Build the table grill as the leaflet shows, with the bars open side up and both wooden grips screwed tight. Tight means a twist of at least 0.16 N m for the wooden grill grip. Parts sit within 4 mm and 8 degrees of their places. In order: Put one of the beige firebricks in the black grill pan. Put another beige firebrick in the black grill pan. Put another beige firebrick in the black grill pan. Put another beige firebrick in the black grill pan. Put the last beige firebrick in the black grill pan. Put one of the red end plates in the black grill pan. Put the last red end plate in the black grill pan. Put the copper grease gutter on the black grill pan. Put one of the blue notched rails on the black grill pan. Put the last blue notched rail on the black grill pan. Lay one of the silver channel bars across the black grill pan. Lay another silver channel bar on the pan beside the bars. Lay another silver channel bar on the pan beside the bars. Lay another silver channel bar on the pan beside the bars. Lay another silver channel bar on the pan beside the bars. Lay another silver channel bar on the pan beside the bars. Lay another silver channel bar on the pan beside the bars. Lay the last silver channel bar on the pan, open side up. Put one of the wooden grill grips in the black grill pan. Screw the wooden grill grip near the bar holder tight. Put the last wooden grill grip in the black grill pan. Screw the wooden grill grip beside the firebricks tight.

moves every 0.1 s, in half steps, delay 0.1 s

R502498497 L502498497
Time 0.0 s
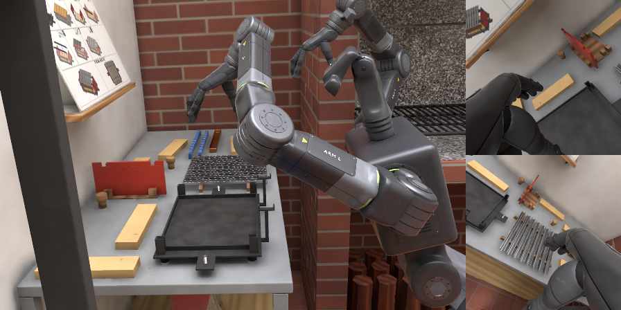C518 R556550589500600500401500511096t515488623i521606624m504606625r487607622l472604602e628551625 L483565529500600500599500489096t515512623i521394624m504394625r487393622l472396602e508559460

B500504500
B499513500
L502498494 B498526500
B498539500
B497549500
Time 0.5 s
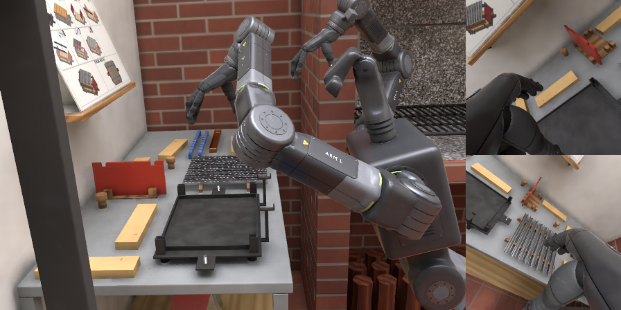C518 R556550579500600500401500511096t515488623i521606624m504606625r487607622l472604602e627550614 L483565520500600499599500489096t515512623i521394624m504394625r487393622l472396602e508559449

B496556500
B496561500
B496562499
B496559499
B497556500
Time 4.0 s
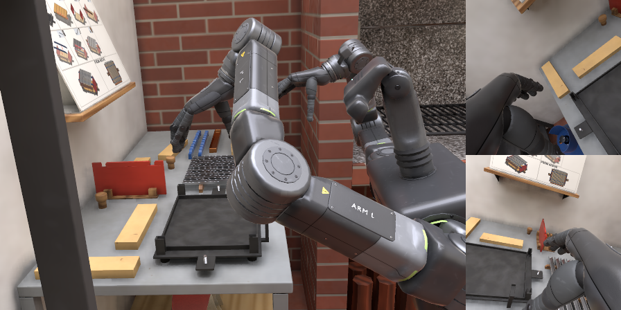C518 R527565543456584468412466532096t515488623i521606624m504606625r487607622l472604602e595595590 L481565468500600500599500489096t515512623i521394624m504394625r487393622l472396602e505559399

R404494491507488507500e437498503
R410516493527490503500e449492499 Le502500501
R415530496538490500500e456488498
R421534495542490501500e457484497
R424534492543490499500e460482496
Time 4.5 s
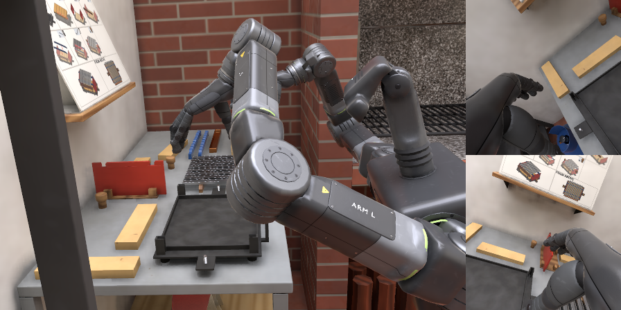C518 R506568542457588478410461518096t515488623i521606624m504606625r487607622l472604602e582594590 L481565468500600500599500489096t515512623i521394624m504394625r487393622l472396602e506559399

R430534491543490499500e459480493
R434530492544490497500e463480491 Le501500503
R443530493544490497500e463480491
R448526493542492498500e470478491 Le502498501
R455522493539492498500e475478491 Le497504508
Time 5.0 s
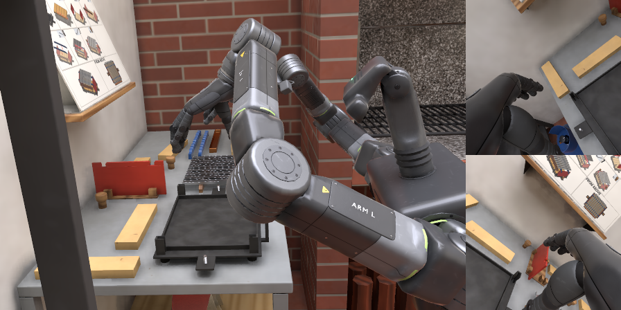C518 R487577542460591511408461493096t515488623i521606624m504606625r487607622l472604602e570587588 L481565468500600500599500489096t515512623i521394624m504394625r487393622l472396602e506558399

R461520494536492499500e478482491
R465516495533492500500e479484492
R471514498532494499500e484484492
R478510498527496498500e487486494
R482508498522496499500e490486494
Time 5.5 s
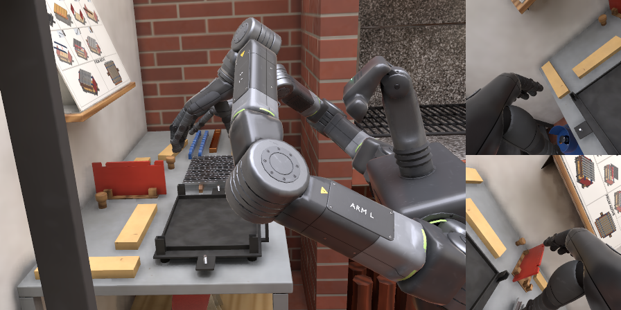C518 R479581542460586532408466478096t515488623i521606624m504606625r487607622l472604602e566583586 L481565468500600500599500489096t515512623i521394624m504394625r487393622l472396602e506559399

R487504499516498501500
R494500498512498500500
R499502497
R499500497
hold
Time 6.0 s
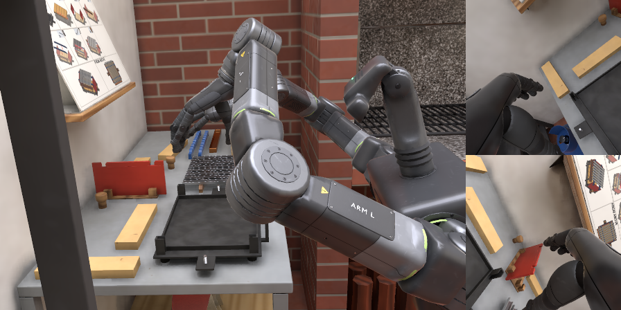C518 R476582543460582541409469473096t515488623i521606624m504606625r487607622l472604602e564581585 L481565468500600500599500489096t515512623i521394624m504394625r487393622l472396602e505559399

hold
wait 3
R504494498
hold
hold
hold
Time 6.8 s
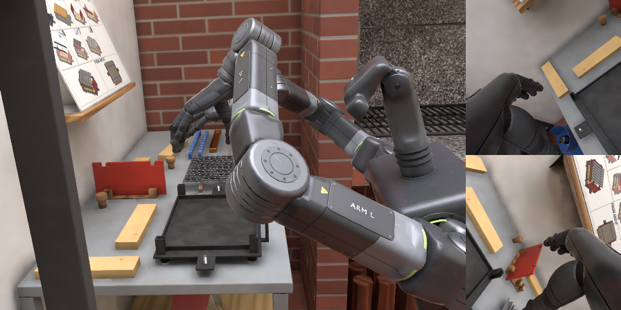C518 R477582543460582541409469473096t515488623i521606624m504606625r487607622l472604602e564581585 L481565468500600500599500489096t515512623i521394624m504394625r487393622l472396602e506559399

R497498486498492499500
R492502471496482500500
R483506452491470499500
R477508436488458497500
R469510419484446495500e481506493
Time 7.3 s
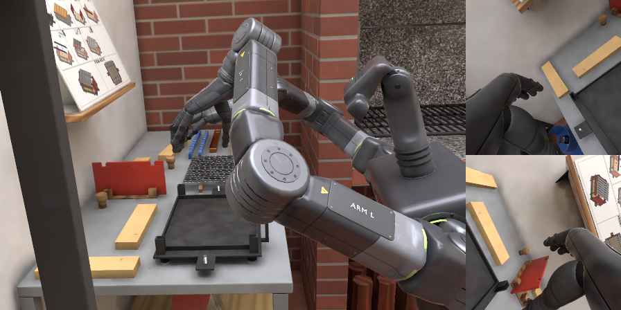C518 R473584534455585528415468458096t515488623i521606624m504606625r487607622l472604602e562583584 L481565468500600500599500489096t515512623i521394624m504394625r487393622l472396602e506559399

R464512411483440494500
R466510412484440492500
R467508420485446493500
R476506440489458495500
R485504460493472496500
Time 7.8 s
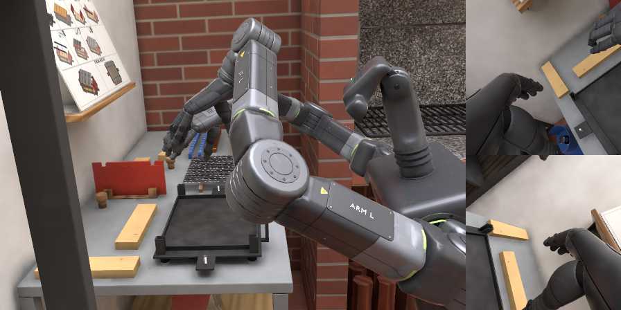C518 R465587514455589496439466428096t515488623i521606624m504606625r487607622l472604602e552584581 L481565468500600500599500489096t515512623i521394624m504394625r487393622l472396602e506559399

R494500480497486498500
R499498490
hold
hold
hold
B500497501
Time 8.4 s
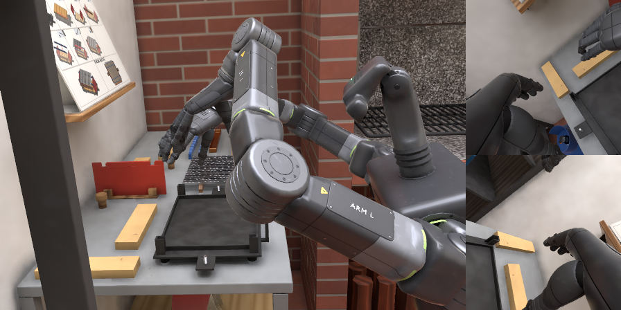C518 R464587511456589492443466425096t515488623i521606624m504606625r487607622l472604602e550585580 L481565468500600500599500489096t515512623i521394624m504394625r487393622l472396602e506559399

B502490505
B504480510
B505469514
B507460518
B508453522
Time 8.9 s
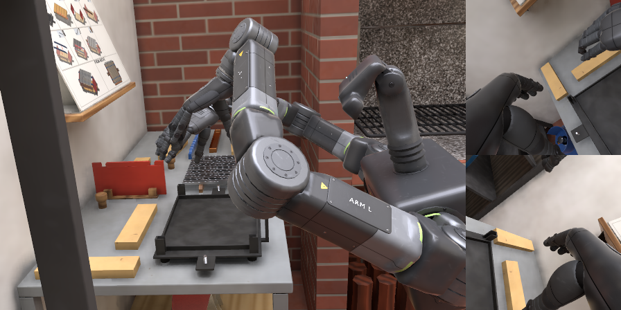C518 R461587516456590491446466423096t515488623i521606624m504606625r487607622l472604602e546585586 L479565474500600500600500493096t515512623i521394624m504394625r487393622l472396602e506559405

B510446526
B511442528
B511440529
B511441527
B511443527
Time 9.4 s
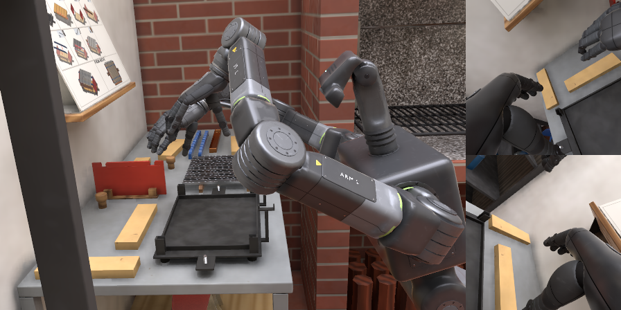C518 R451587535458589486455465418096t515488623i521606624m504606625r487607622l472604602e527585615 L474565495500600500600500504096t515512623i521394624m504394625r487393622l472396602e509559430

B510445526
B508452523
B507458520
B506467516
B504476511
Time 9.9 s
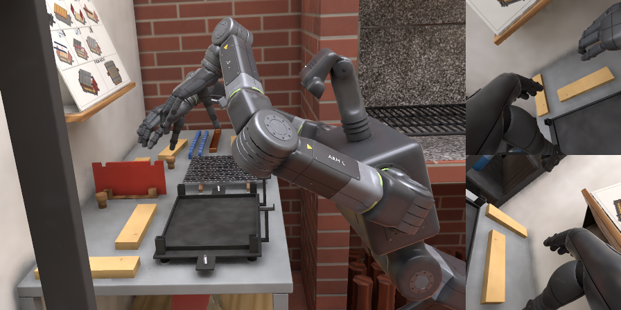C518 R442587547459589482462465414096t515488623i521606624m504606625r487607622l472604602e511585633 L469565509500600500599500512096t515512623i521394624m504394625r487393622l472396602e509559447

B502487506
hold
hold
hold
hold
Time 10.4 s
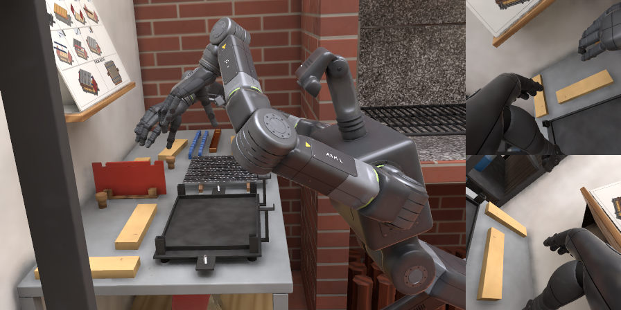C518 R442587547459589482463466414096t515488623i521606624m504606625r487607622l472604602e509585635 L468565510500600500599500513096t515512623i521394624m504394625r487393622l472396602e509559449

R500500504
hold
hold
hold
hold
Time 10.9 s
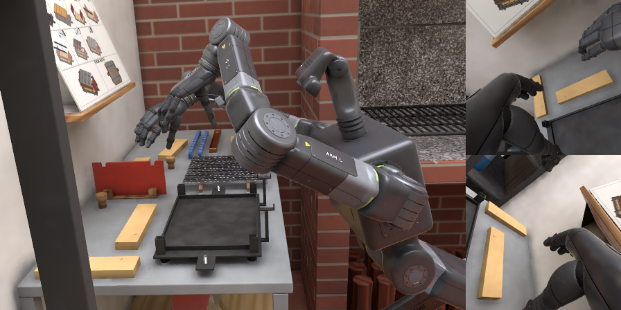C518 R441587548459589482463465414096t515488623i521606624m504606625r487607622l472604602e509585635 L468565511500600500599500513096t515512623i521394624m504394625r487393622l472396602e508559449

R503498499i501500500r500494501l500499501
Ri502500500m501500500r500467498l502482507
Rm502500500r502439474l505451500
Ri502500500r502446453l507438474
Rr504471452l505458454
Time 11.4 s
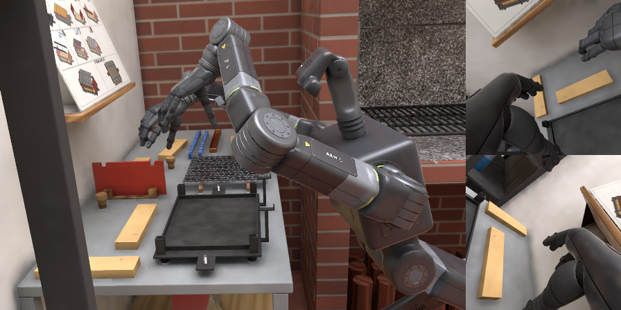C518 R441587548459589482463466414096t515488623i523606624m505606625r486554607l474566608e509585636 L468565511500600500599500513096t515512623i521394624m504394625r487393622l472396602e508559449

Rr502495473l503486460
Rr500499489
Rr500500495l501501494
R500498504501502498500t500505501i500495501m500495500
R493500519502508497500
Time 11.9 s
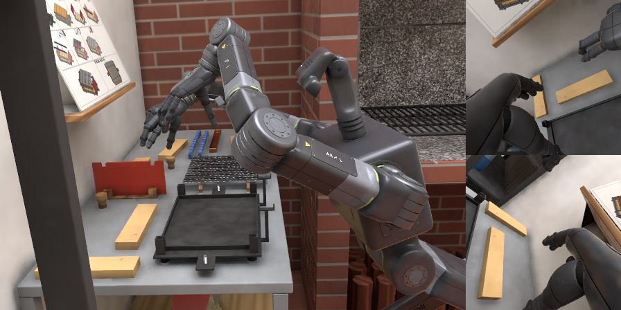C518 R441587549459589482463466414096t515488623i524605624m506606625r490540567l479539560e509585636 L468565511500600500599500513096t515512623i521394624m504394625r487393622l472396602e508559449

R481504542502520494500t500504501m500495500
R466512569504532490500 L503498499
R457520591505540484500
R449528607505546482500
R445536614503550481500e512500510
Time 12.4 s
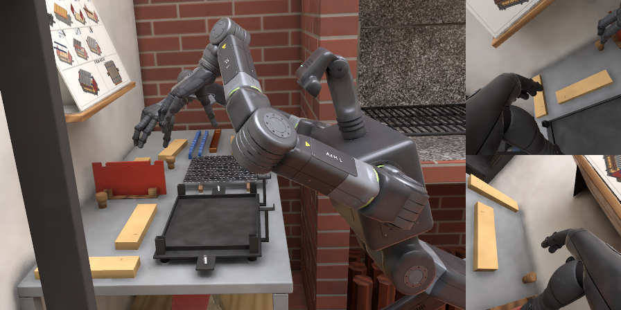C518 R432592567466594495437473427092t515493624i524600625m506600625r490540566l479539560e512586638 L468565511500600500599500513096t515512623i521394624m504394625r487393622l472396602e508559450

R443542620501552479500e511502509
R443544620501552479500e503500502
R443548620498552480500
R442550617496552481500
R445554617495550482500
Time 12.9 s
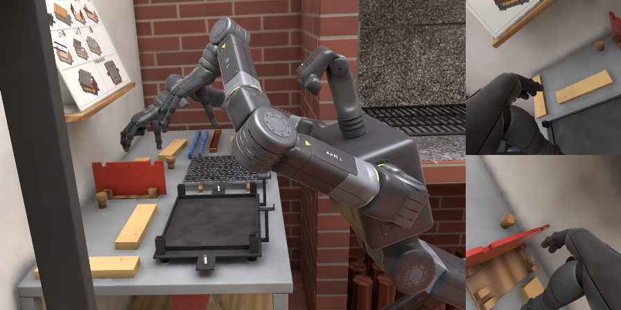C518 R418604598484599504409487462092t515493624i524600625m506600625r490540566l479539560e513587639 L468565511500600500599500513096t515512623i521394624m504394625r487393622l472396602e509559449

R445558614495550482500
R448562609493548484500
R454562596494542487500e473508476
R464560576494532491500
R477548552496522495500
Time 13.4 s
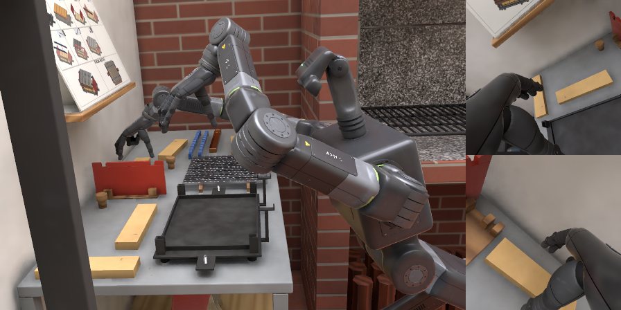C518 R406620624499600501400499499092t515493624i524600625m506600625r490540566l479539560e507589634 L468565511500600500599500513096t515512623i521394624m504394625r487393622l472396602e508559449

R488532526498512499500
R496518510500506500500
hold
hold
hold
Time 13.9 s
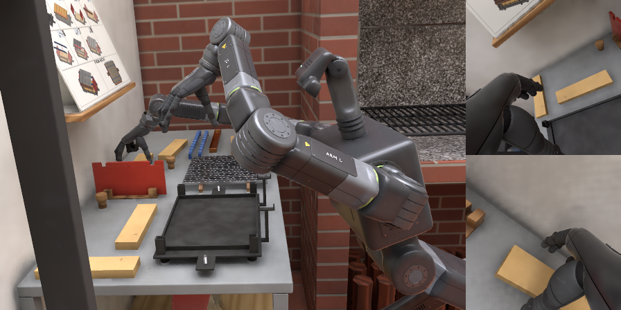C518 R404625627500600500400500505092t515493624i524600625m506600625r490540566l479539560e506591633 L468565511500600500599500513096t515512623i521394624m504394625r487393622l472396602e508559449

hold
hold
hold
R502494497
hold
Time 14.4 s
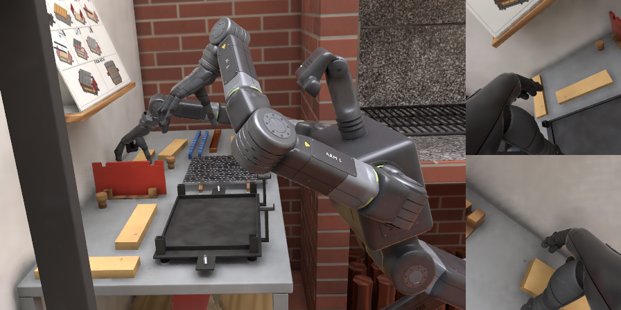C518 R404625627500600500400500505092t515493624i524600625m506600625r490540566l479539560e506591633 L468565511500600500599500513096t515512623i521394624m504394625r487393622l472396602e508559449

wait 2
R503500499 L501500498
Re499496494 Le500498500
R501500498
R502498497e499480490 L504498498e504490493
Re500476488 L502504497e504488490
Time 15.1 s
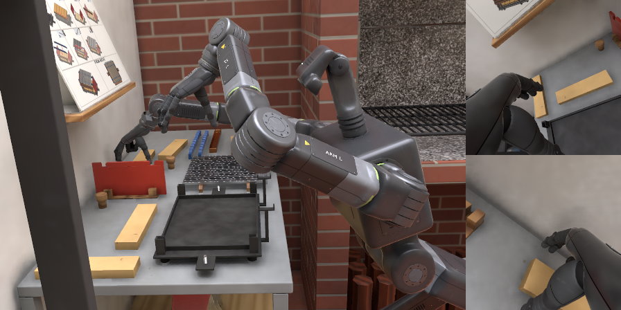C518 R404625627500600500400500505092t515493624i524600625m506600625r490540566l479539560e506590633 L468565511500600500599500513096t515512623i521394624m504394625r487393622l472396602e509558449

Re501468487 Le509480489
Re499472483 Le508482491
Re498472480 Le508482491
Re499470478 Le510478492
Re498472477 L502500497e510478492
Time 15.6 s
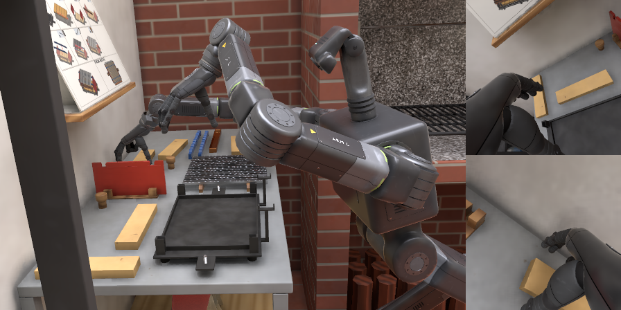C518 R404625627500600500400500505092t515493624i524600625m506600625r490540566l479539560e507581629 L468565511500600500599500513096t515512623i521394624m504394625r487393622l472396602e511553446

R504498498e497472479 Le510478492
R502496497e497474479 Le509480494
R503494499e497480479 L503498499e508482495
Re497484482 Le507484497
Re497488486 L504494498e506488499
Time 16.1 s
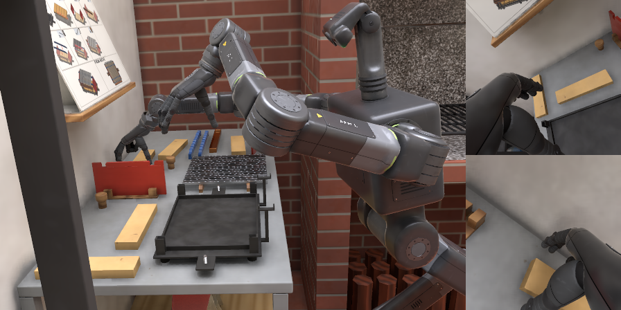C518 R404625627500600500400500505092t515493624i524600625m506600625r490540566l479539560e507575625 L468565511500600500599500513096t515512623i521394624m504394625r487393622l472396602e514548444

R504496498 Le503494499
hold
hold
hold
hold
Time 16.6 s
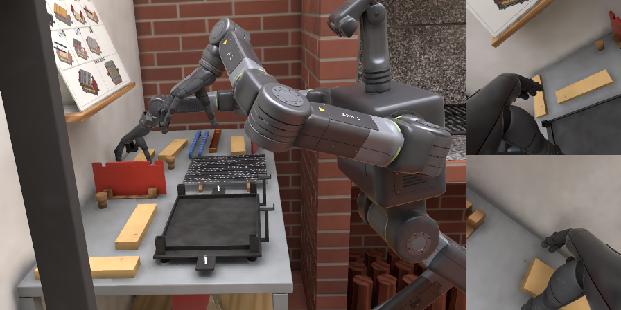C518 R404626627500600500400500505092t515493624i524600625m506600625r490540566l479539560e507574624 L468565511500600500599500513096t515512623i521394624m504394625r487393622l472396602e514547444

hold
hold
R507486507502500501500
R513476520504502500500
R524464544507504500500
R534458562512504500500
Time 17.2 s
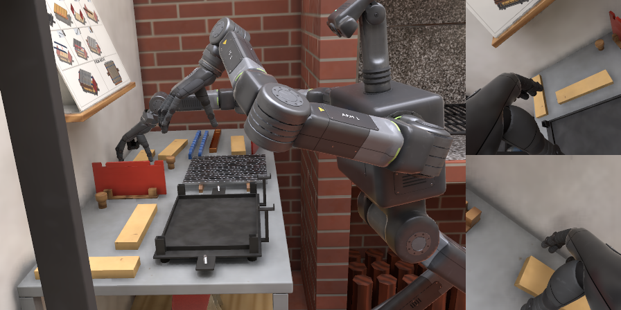C518 R406623630500600502400500506092t515493624i524600625m506600625r490540566l479539560e508573626 L468565511500600500599500513096t515512623i521394624m504394625r487393622l472396602e514547444

R542464583515506498500
R547474594517506499500
R551486603518508497500
R553492607518508497500
R553496607520508498500e534494533
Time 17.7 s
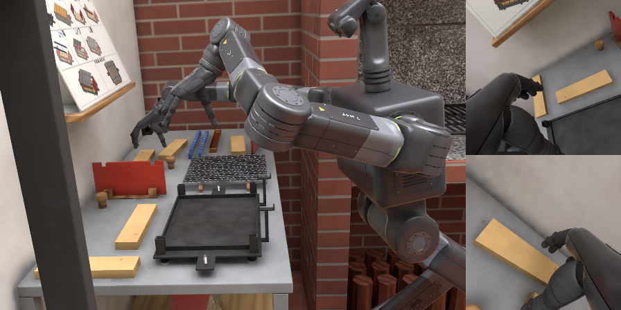C518 R417617656502599517401500512092t515493624i524600625m506600625r490540566l479539560e518570637 L468565511500600500599500513096t515512623i521394624m504394625r487393622l472396602e514547444

R553500607520508498500
R552510601518508497500
R546520593517508496500
R537530576514506497500
R528534553511504498500
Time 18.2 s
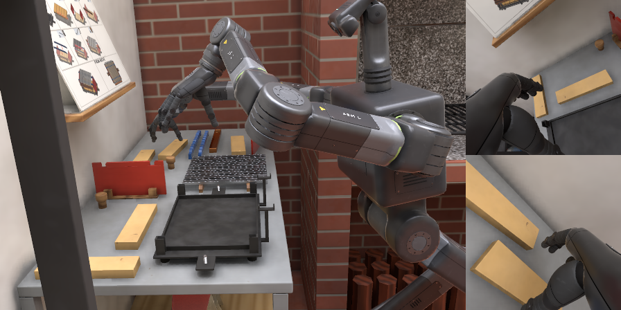C518 R428620679506595530402500518092t515493624i524600625m506600625r490540566l479539560e525571643 L468565511500600500599500513096t515512623i521394624m504394625r487393622l472396602e514547443

R518530528507502500500
R510518511
hold
R503500499
hold
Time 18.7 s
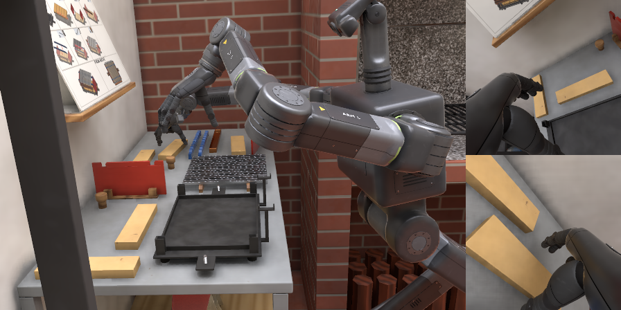C518 R431626685506594533402500519092t515493624i524600625m506600625r490540566l479539560e527573644 L468565511500600500599500513096t515512623i521394624m504394625r487393622l472396602e514547443

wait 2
R504506498t500506500i500494500m500494500
R504518498t500511500i500489500m500489500
R504524500t500511500i500489500m500488500
R504522500t500511500i500489500m500488500
R504512498t500511500i500488500m500488500
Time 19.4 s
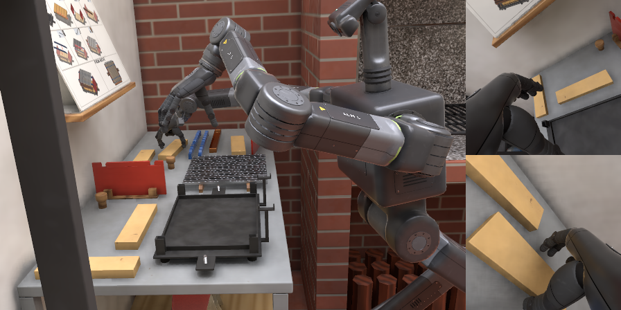C518 R431630686506594533402500519069t515504625i524589625m506589625r490540566l479539560e526575644 L468565511500600500599500513096t515512623i521394624m504394625r487393622l472396602e514547443

R502504497t500511500i500488500m501488500
Rt500510500i500489500m501490500
Rt500504500i500498500m500498500l500500499
Rt501518498i499493499m499493498r500500497l500500498
R504496498501500498500t502531493i498487497m499487495l500500497
